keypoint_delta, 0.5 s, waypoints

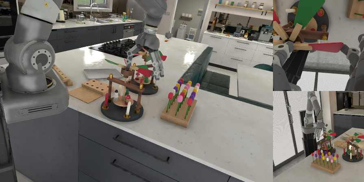R 68 303 906, -7 100 -1, 90 6 -44, 112, tips 0 -71 176, 30 100 175, 0 65 178, -30 97 176. Base. Camera 569, 6 43 90, 99 -14 0

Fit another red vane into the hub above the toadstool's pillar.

R500502500514501493488499507t500509501i500500500m500486501r500500500 B500500500
